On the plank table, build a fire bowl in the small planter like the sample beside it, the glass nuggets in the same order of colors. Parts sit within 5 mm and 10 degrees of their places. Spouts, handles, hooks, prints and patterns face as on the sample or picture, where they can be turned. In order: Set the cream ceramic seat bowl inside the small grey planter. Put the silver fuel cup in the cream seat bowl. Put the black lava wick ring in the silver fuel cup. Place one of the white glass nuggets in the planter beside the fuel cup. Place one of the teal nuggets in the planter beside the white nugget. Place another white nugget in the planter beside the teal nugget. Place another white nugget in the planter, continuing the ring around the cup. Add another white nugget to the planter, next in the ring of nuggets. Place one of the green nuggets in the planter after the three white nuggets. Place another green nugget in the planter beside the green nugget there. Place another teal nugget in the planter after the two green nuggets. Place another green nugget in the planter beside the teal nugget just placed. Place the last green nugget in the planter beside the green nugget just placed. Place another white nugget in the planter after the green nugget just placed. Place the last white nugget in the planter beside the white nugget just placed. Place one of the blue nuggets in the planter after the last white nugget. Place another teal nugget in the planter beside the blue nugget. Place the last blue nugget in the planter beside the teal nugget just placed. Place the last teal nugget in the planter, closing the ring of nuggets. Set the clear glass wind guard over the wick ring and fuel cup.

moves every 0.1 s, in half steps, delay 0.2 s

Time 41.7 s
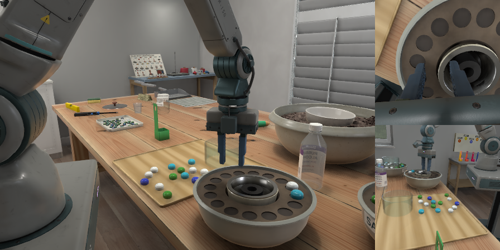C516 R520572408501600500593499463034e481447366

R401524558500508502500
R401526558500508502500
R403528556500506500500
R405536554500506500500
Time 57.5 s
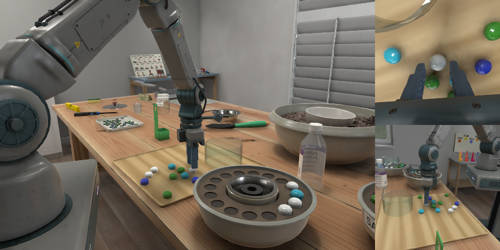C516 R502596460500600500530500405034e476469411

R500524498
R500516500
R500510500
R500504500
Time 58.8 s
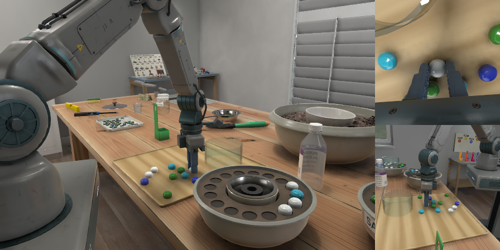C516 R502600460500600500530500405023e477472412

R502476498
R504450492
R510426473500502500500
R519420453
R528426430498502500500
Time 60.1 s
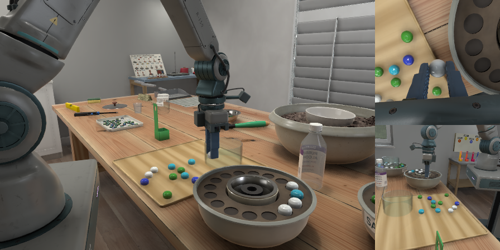C516 R517573421500600500526500404023e475448381

R540478399500502500500
R540480397500502500500
R540482399500502500500
R540488399498502500500
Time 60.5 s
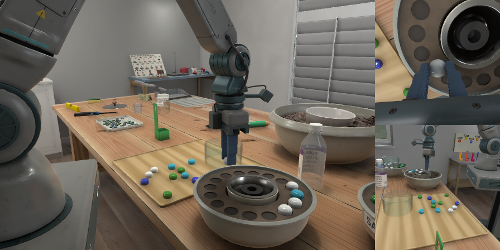C516 R526569400500600500525500403023e476444369

R540494397498504500500
R540510399
R538528407500502500500
R528552430500502500500
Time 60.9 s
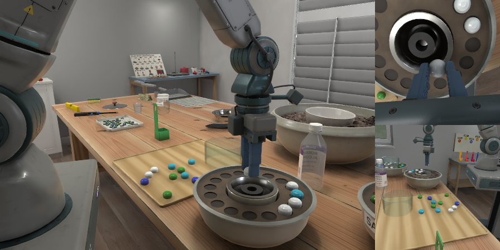C516 R534568380500600500523500403023e478444360

R517568455500502500500
R507560480
R504540494
R500518500
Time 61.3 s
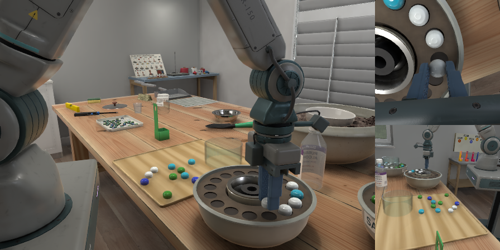C516 R538580369500600500522500402023e488450357

hold
hold
R500500500500500500510
hold
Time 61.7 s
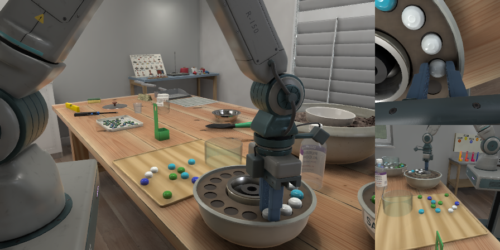C516 R538582369500600500522500402023e489451357

hold
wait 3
R496476502500504500500
R491454509500508500500
R470442530500512500500
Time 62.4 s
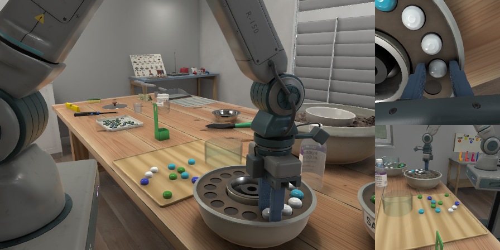C516 R538582369500600500522500402033e488450357

R447450553500514500500
R430470570500516500500
R422490575500518500500
R422506575500518502500
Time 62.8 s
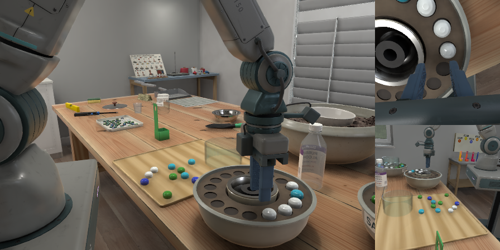C516 R530571377500600500513500401033e476443361

R423512577500516500500
R421516577500516500500
R421518577500516500500
R422520575502518502500
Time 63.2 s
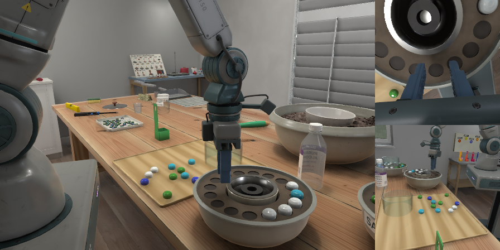C516 R514572392500600499501499400033e469441370

R424524573502518502500
R426532573500516500500
R428542571500516500500
R434558564500518500500
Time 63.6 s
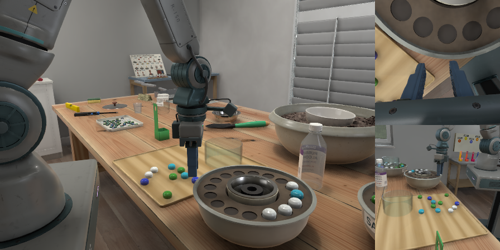C516 R498577408500600500488500401033e464442380

R443568554502518500500
R464572536502514500500
R483564517502512502500
R494538504500508502500
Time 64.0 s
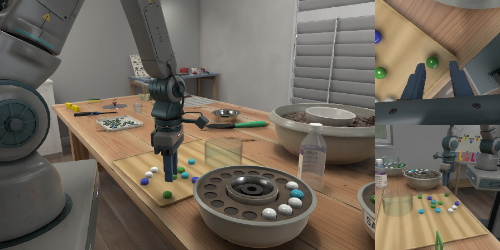C516 R485589420501600500476500403033e464450396

hold
R500500500
hold
R500502500
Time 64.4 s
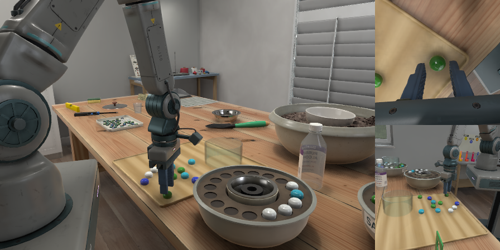C516 R484596421500600500472500404033e467454400

R500510500
R500520500
R500524500
R500518500
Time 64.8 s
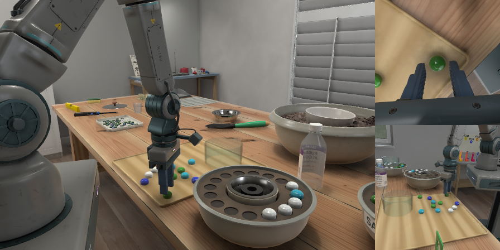C516 R484597421500600500472500404033e467454400

R500510500
hold
hold
hold
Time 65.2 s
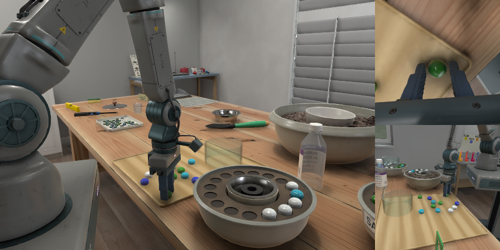C516 R484601421500600500472500404033e469457403

R500500500500500500467
hold
hold
hold
hold
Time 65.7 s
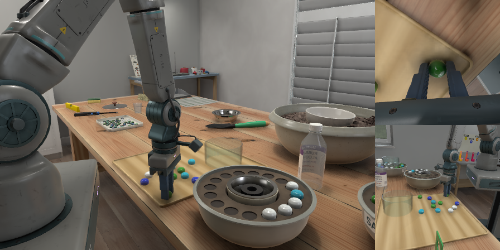C516 R484601422500600500472500404024e469457403

hold
R500474498
R504446494
R517420479
R532412462
R549416445500500500500e488448409
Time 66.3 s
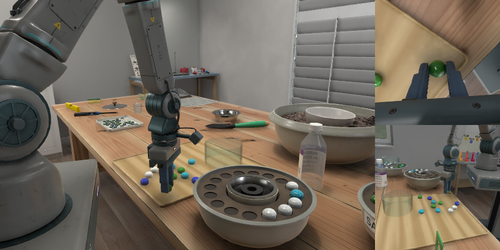C516 R485593421500600500472500404024e467453399

R558430432500498500500
R567446422
R569458420
R573466417
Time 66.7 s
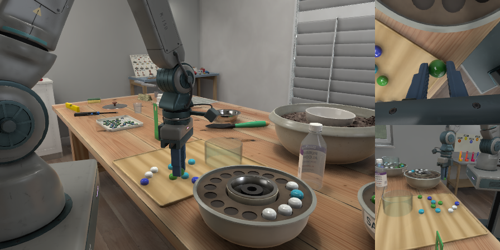C516 R497576407500600500473500404024e464441378

R575472415
R575478413498498498500
R575486413
R575498413
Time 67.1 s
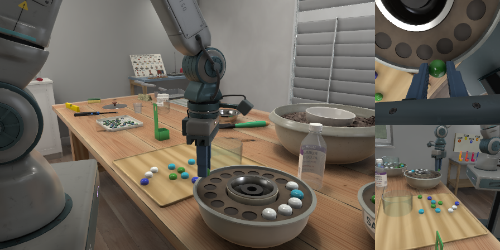C516 R512570389500600500473500404024e466439367

R571512415500500500500
R558540432
R541562453500498500500
R521560477
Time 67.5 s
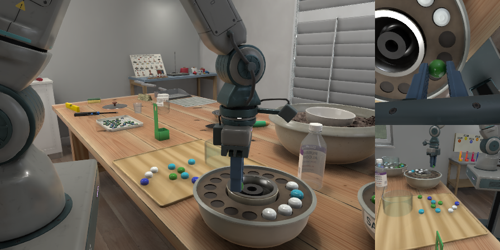C516 R525571374500600500474500404024e472441362

R505542492
R498520500
hold
hold
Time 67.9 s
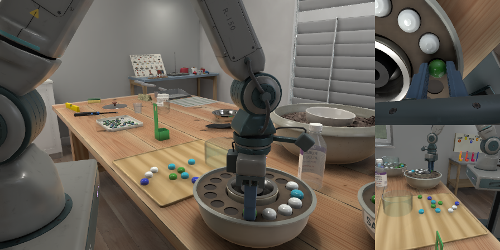C516 R529582369500600500474500403024e484447361

R500500500500500500510
hold
hold
hold
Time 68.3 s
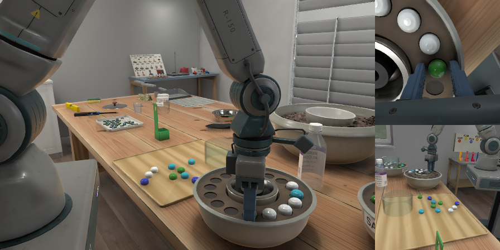C516 R529582369500600500475500403034e484448362

R500474504500502500500
R499448512
R494432538500504500500
R490434567500504500500
R488454595500504500500
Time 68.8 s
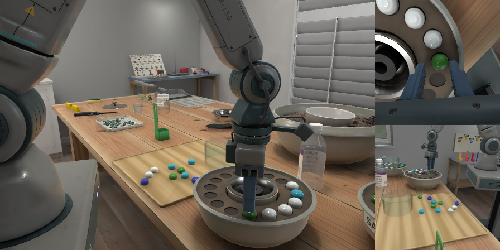C516 R528573373500600500473500404034e477444362

R483476607500504500500
R483496613500504500500
R483506613500504500500
R483514613500504500500
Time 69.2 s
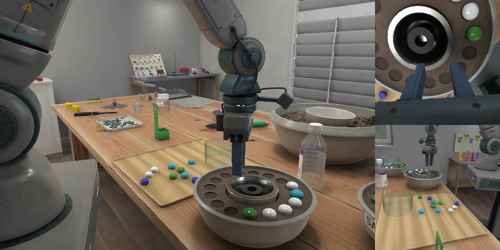C516 R526567391500600500470500404034e472442368

R483520613500506500500
R483526611
R483532609502504500500
R484542605502504500500
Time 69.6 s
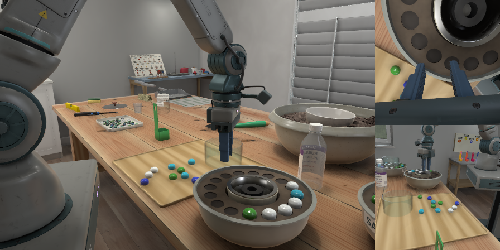C516 R522570414500600499467499406034e473446380

R486552601502504500500
R487568589502504500500
R488582571502504500500
R493582545500504500500
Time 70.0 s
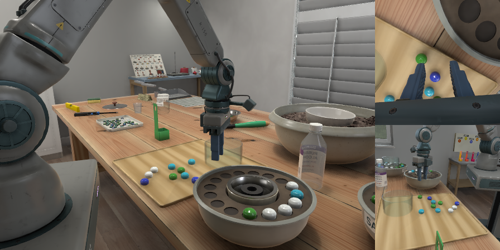C516 R519582438500600500464500407034e476457397

R497570522500504500500
R500542506
hold
hold
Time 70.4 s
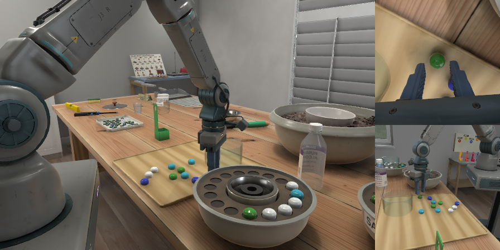C516 R518596444500600499462499408034e480468406

hold
hold
hold
R500510500
R500522500
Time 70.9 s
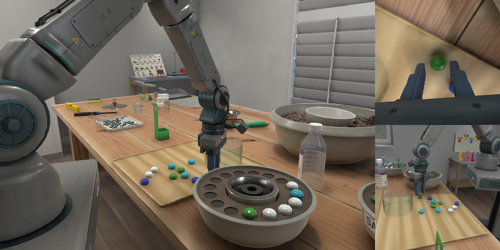C516 R518596444500600500462500408034e480468406

R500524500
R500518500
R500510498
hold
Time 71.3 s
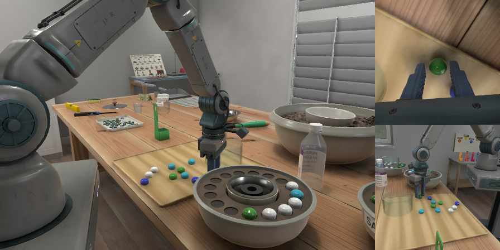C516 R518600444500600500462500408034e481470407

hold
hold
R500500500500500500466
hold
hold
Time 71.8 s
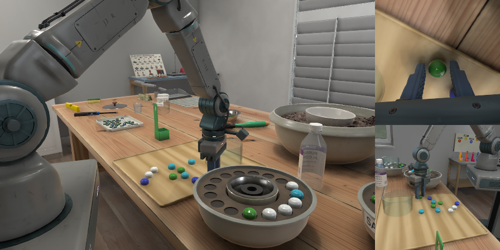C516 R518601444500600500462500408034e482470408

hold
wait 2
R500476500
R500450496500502500500
R501422484500504500500
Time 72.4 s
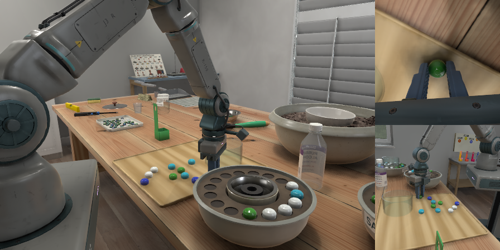C516 R518600444500600500462500408024e481470407

R502410466500506500500
R503412444500506500500
R503422426500506500500
R505438414500506500500
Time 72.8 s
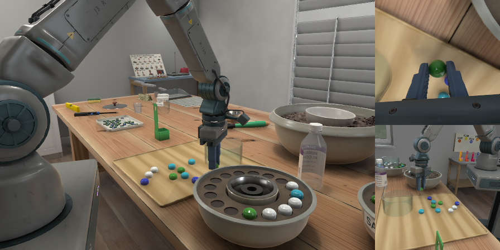C516 R518587441500600500460500409024e477461401

R504450404500506502500
R504464398498506502500
R504472396498506500500
R503478394498506500500
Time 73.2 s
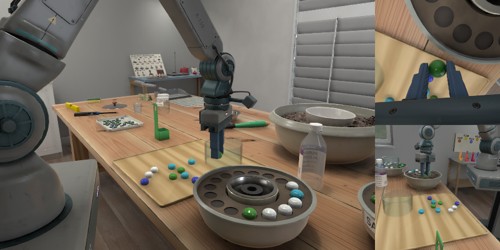C516 R519572421500600501455501411024e471447384

R503484392500506500500
R505490391500506500500
R503496392
R503510394498506500500
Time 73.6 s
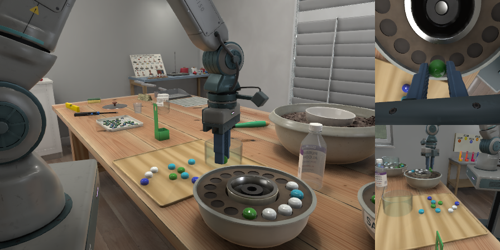C516 R520568399500600500451500413024e468441373

R504528400498506500500
R503552426500506500500
R503566454500504500500
R501558478
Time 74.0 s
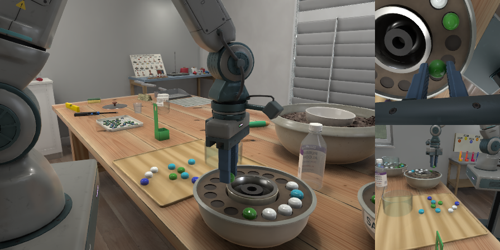C516 R520571378500600500448500415024e472442366

R500538494
R500518500
hold
hold
